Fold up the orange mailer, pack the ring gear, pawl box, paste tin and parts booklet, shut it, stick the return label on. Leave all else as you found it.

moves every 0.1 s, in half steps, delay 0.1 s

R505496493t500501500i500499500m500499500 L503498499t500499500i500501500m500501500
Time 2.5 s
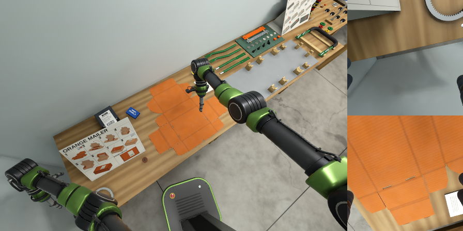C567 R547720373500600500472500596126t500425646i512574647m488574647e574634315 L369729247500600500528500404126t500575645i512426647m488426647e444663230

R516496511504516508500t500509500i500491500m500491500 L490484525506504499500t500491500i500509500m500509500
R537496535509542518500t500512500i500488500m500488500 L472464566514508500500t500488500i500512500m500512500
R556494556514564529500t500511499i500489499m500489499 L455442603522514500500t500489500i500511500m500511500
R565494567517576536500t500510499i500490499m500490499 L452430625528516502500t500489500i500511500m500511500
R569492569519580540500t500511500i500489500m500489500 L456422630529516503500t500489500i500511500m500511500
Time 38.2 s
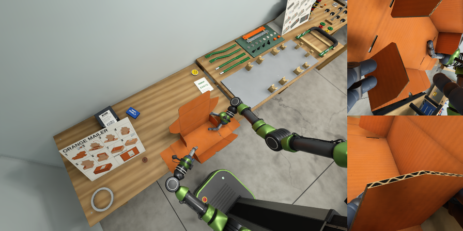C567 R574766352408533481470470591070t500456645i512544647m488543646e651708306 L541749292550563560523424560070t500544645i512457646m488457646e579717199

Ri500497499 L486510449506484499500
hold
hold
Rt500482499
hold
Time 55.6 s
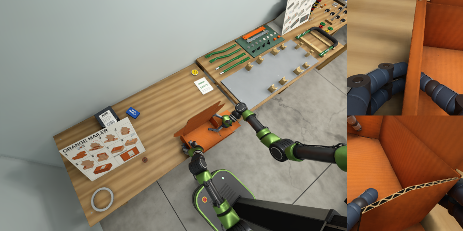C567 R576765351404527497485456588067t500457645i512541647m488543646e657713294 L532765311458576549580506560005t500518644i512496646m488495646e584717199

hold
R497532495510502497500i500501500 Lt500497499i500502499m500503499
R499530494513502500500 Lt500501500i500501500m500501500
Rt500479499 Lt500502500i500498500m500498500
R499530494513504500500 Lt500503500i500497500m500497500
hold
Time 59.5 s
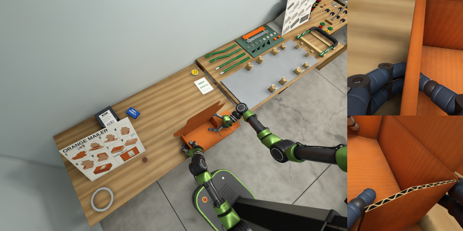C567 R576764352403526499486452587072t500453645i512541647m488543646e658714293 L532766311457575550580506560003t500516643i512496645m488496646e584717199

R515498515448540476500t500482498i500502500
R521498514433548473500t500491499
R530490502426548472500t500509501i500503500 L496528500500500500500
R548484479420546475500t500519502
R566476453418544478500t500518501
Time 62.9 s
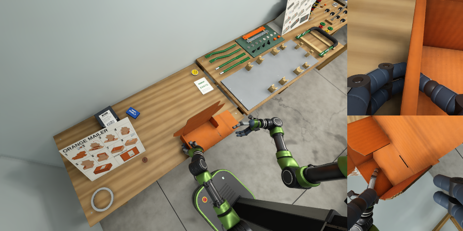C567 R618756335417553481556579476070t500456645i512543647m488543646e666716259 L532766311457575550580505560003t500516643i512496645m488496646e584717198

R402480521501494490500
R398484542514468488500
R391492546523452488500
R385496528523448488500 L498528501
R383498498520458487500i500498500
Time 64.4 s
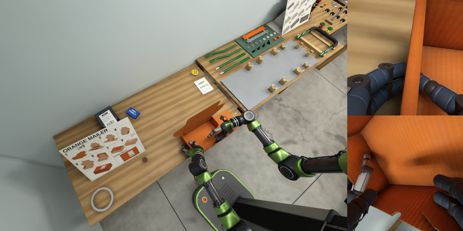C567 R577754323441572463575565508070t500456645i512543647m488543646e666717272 L532766311457575550580505560003t500516643i512496645m488496646e584717198

R585486568503520519500
R616492530505528518500
R637496497505534518500
R647500473505538518500m500501500
R641502467504536516500
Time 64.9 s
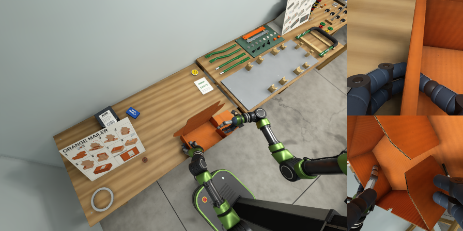C567 R594751335427564475566575500070t500456645i512543647m488542646e668717266 L532766312457575550580505560003t500516643i512496645m488496646e584717198

R599502474503526510500
R551502486
hold
hold
hold
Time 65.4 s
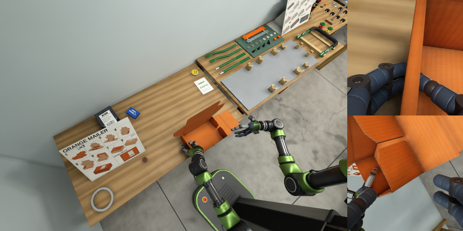C567 R613750331420559489559580491070t500456645i512543647m488543646e667715251 L532766311457575550580505560003t500516643i512496645m488496646e584717198

R541530505499512503500
R584560509499524507500
R617588510499534512500
R618604509499540514500
R594624506494550522500
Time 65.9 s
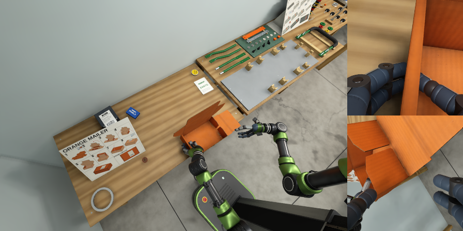C567 R624758332417556498555582485070t500456645i512543647m488543646e663715250 L532766311457575550580505560003t500516643i512496645m488496646e584717198

R565640503489560531500
R531642506488564536500
R504630516489558533500
R482590535492540523500
R472544549494522510500
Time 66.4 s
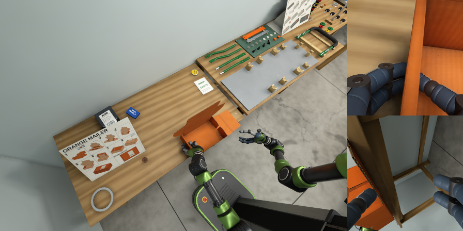C567 R637783334412537529526590464070t500456645i512543647m488543646e661716259 L532766312457575550580505560003t500516643i512496645m488496646e584717198

R471496552
R477460542498502496500
R486432528502492492500
R492412515506482485500
R493402508509472479500
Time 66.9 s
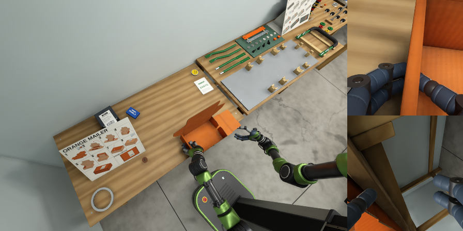C567 R633785342413534535519589459070t500456645i512543647m488543646e664717261 L532766312457575550580505560003t500516643i512496645m488496646e584717198

R488398502512464475500
R478398501515456469500t500499501
R470400498519450464500
R458404498524444460500
R449408498529440457500
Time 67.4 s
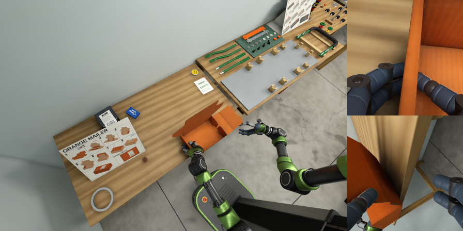C567 R630763342414549516544586476069t500457646i512543647m488543646e662716254 L532766312458575550580505560003t500516643i512496645m488496646e584717198

R437414498533436452500t500498500
R429420495537436450500
R422432494538438452500
R417444493536442458500
R415456494533444464500
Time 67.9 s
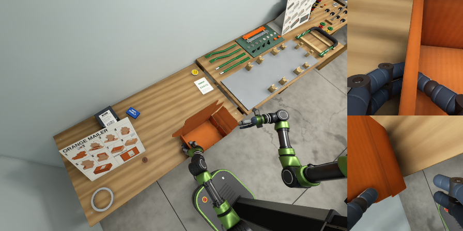C567 R618746341433574497572566521069t500456646i512543647m488543646e667717260 L532766312458575550580505560003t500516643i512496645m488496646e584717198

R414468492529450470500
R415484487522462477500
R418500483515476485500t500498499
R422520478509490488500
R427534478507498492500
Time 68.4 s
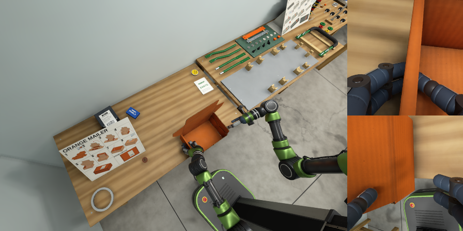C567 R602740338452587494571543555069t500456646i512543647m488543646e666717271 L532766312457575550580505560003t500516643i512496645m488496646e584717198

R435550481509502486500
R447562486513506482500t500496500
R463574495519508472500t500497501
R478576501523510467500
R488556504518508474500
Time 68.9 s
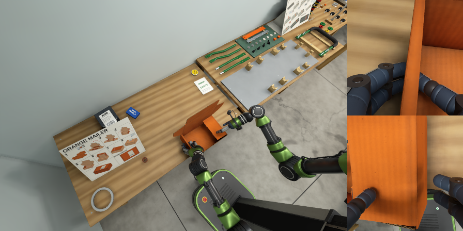C567 R591749335460592499575533557071t500455645i512543647m488543646e666717271 L532766312457575550580506560003t500516643i512496645m488496646e584717198

Rt500501500
R497512504503502494500
Rt500502500
hold
Rt500503500
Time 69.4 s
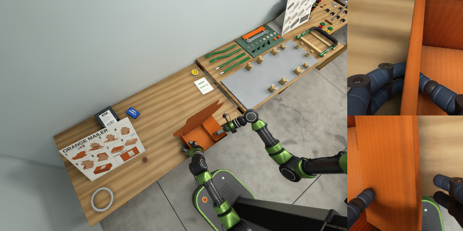C567 R589757335473596509581518557072t500454645i512543647m488543646e666717270 L532766312457575550580506560003t500516643i512496645m488496646e584717198

hold
R496504505504500500500t500500501i500495500m500495500
R490508510510502501500t500500501
R485510515517502502500i500495500m500495500
R483512518520502503500t500499500i500495500m500495500
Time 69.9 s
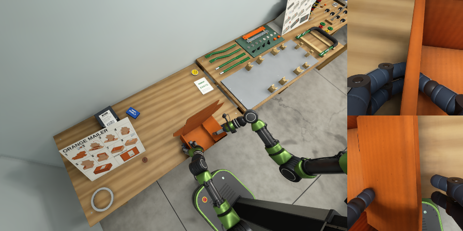C567 R589757336473595512581516557069t500453646i512539647m488539646e667717270 L532766312457575550580506560003t500516643i512496645m488496646e584717198

R482512521522502502500i500495500m500495500
R482512521522502502500i500495500m500495500
R482514521522502504500t500499500i500495500m500495500
R484514520522502504500i500495500m500495500
R485516519522504502500i500495500m500495500
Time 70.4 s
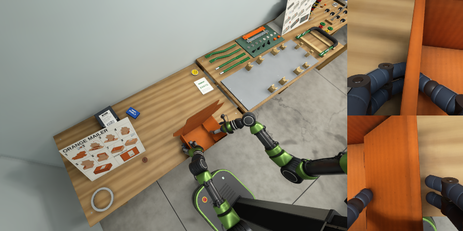C567 R586759340471592525581510558065t500451646i512533647m488533647e668717268 L532766312457575550580506560003t500516643i512496645m488496646e584717198

R489516517522504502500i500495500m500495500
R491518516523506501500t500500499i500495500m500495500
R494518515523506501500t500501500i500495500m500495500
R494516515522506499500t500501500i500495500m500495500
R498514513517506498500i500495500m500495500
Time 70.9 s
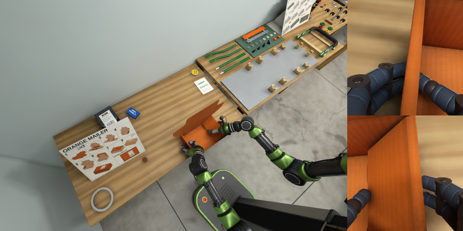C567 R584762343470587540583502556060t500449645i512525647m488526647e670717266 L532766312457575550580506560003t500516643i512496645m488496646e584717198

R497512511514506497500t500501500i500495500m500495500
R499510510512508496500i500495500m500495500
R499508510511508494500i500495500m500495500
R499506512511508494500i500499500m500499500
R501506511t500514500i500493497m500493497
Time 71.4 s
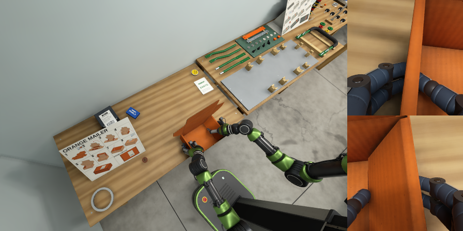C567 R584764346475582551585494552053t500448645i512519647m488519647e672717264 L532766312457575550580506560003t500516643i512496645m488496646e584717198

R502508512t500521499i500488495m500489495
R507508512504500500500t500514500i500493498m500493498
R507506512503500501500t500511499i500490498m500490498
R506504511t500509499i500489498m500489498
Rt500511498i500489498m500490498
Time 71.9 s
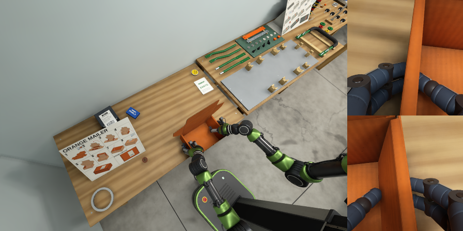C567 R585765348476581554586492550028t500464645i512509644m488509644e672717264 L532766312457575550580506560003t500516643i512496645m488496646e584717198

Rt500512498i500490498m500491498
Rt500514497i500491497m500491498
Rt500516497i500490496m500490497
Rt500517497i500489496m500489497
Rt500518496i500488496m500489496
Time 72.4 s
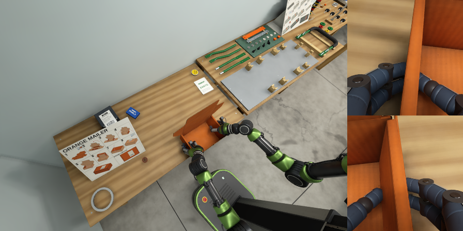C567 R586765348476581554586492550023t500465645i512505645m488505645e672717264 L532766312457575550580506560003t500516643i512496645m488496646e584717198

Rt500518496i500487495m500487495
Rt500519495i500486494m500487494
Ri500486493m500486494
hold
Rt500517495i500485493m500486493
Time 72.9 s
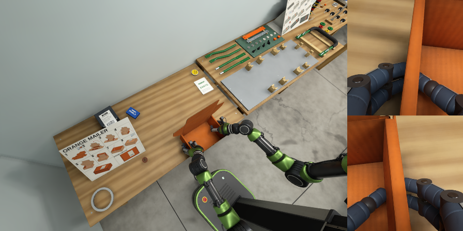C567 R586765349476581554586492550015t500471644i512503645m488503645e672717264 L532766312457575550580506560003t500516643i512496645m488496646e584717198

Ri500485492m500485492
Rt500515495i500484492
Rt500514495i500484492m500485492
Rt500514496i500484492m500485492
Rt500514496m500484492
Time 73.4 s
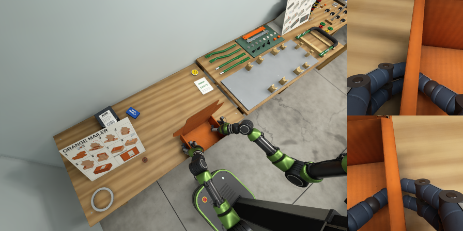C567 R586765349476581554586492550008t500476642i512501644m488501644e672717264 L532766312457575550580506560003t500516643i512496645m488496646e584717198

Rt500516494i500480490m500480490
R495500498497498504500t500516494i500478489m500479490
R496498500494498510500t500517494m500478489
R498498501491500514500i500478488
R498496501490500515500m500479488
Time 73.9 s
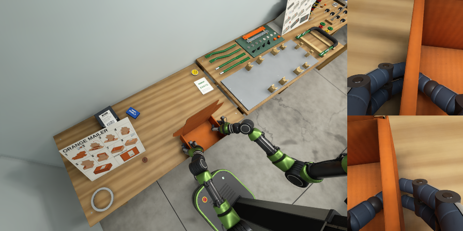C567 R587765349474581553586495550003t500479643i512499645m488499645e672717264 L532766312457575550580506560003t500516642i512496645m488496646e584717198

R498498501491500512500
Rt500519492i500481488
hold
hold
hold
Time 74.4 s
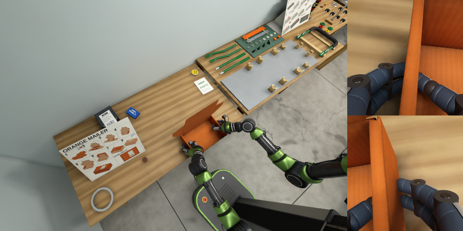C567 R587764349469581550586502550003t500477643i512497644m488499645e672717263 L532766312457575550580505560003t500516643i512496645m488496646e584717198

R497502499507508492500t500517493i500485491m500484491
R497504499514516483500t500512496i500489494m500487494
R497508499520516487500t500509497i500491495m500490495
R497512499520512498500t500507498i500492496m500492496
R498516501519504506500t500505499i500492496m500491495
R500520500516502509500t500504499i500493497m500492496
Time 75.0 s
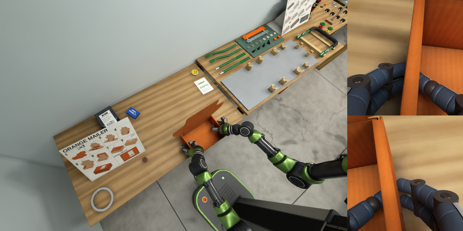C567 R587765349478578559590493544004t500476643i512497645m488498645e674716262 L532766312457575550579506560003t500516643i512496645m488496646e584717198

R500518500513500507500i500494497
Rt500504499i500495497m500493497
R498518501i500496498m500495498
Rm500496498
hold
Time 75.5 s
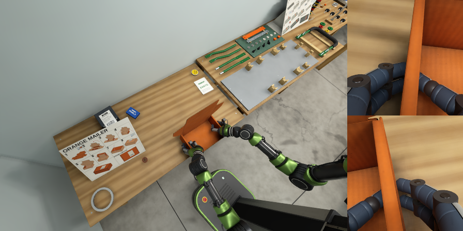C567 R587765349476574563590493542005t500475644i512497645m488498645e676716260 L532766312457575550579506561003t500516643i512496645m488496646e584717199

hold
R498510501504500503500t500511497i500491495m500490495 L500516500499504498500
R497502504503500501500t500521492i500484490m500484490 L500506500497504499500
R494498510t500523491i500483489m500482489 L498498505496502497500
R488494520503498501500t500524491i500482489m500480489 L494494515
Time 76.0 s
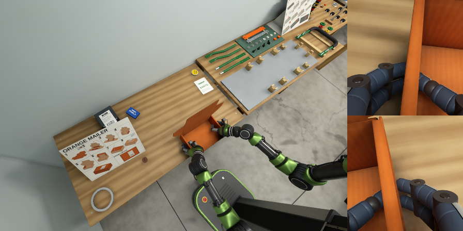C567 R587765349476574562590493542004t500476643i512497645m488498645e676716260 L532766312457576549580506560003t500516643i512496645m488496646e584717199

R482494535t500523491 L488492529
R479494541 L482494539
R478496544m500480488 L481496544
R477498546 L479496545
R477498546 L479498545
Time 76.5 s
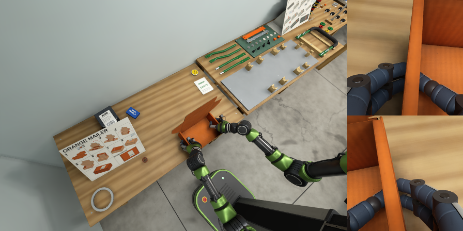C567 R584765356476574563590493543003t500477643i512497645m488498645e671717265 L529765317458577548580506560003t500516643i512496645m488496646e581716204

R476498545t500517494i500486492m500484491 L481498544t500483492i500516492m500516491
R479498529t500506498i500495497m500494497 L488498532t500494498i500506498m500505498
R484498513t500499500i500501500m500501500 L497498520t500501500i500499500m500499500
R487500498t500498500i500502500m500502500 Lt500502500i500498500m500498500
R488498491t500497500i500502499m500502499 L508498502500500500500t500503500i500498500m500498500
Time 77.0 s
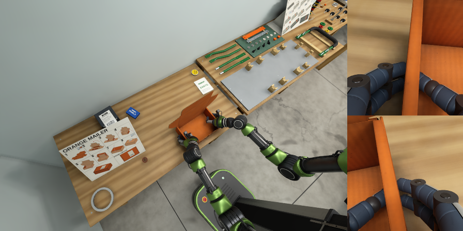C567 R580765364476574563590493543005t500476643i512498645m488499646e665717271 L525765325458577549580506560005t500517643i512495646m488495646e576715212

R487498489t500496500i500502499m500502499 L507498501t500504500i500498499m500498499
R488492491t500489501i500517499m500517499 L507492501t500511502i500483499m500483499
R493462490t500491502i500520499m500521499 L508464498i500482499m500481498
R499428489t500496502i500525499m500523499 L508428493t500505502i500483499
R505400488t500502501i500513501m500511500 L508400489t500500501i500495500m500494500
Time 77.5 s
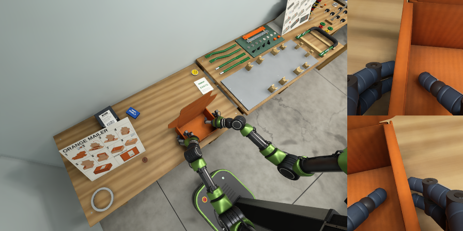C567 R577764363476574563590493543025t500468644i512510646m488512646e665717272 L526764326458577549580506560025t500525644i512482646m488483647e577715212

R509394486t500505500i500504501m500503501 L508394489t500498500i500501500m500501500
R506422490t500505500m500498501 L506422490t500498500m500503501
R503458494t500506500 L502458495
hold
L500496500
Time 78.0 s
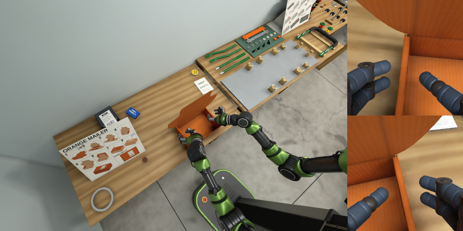C567 R578747361475574563590493543038t500471645i512526646m488526646e666717271 L528747325458577549580506560035t500526645i512474646m488474647e577715211

R502498499
hold
hold
L501498497
R503496496 L503498496
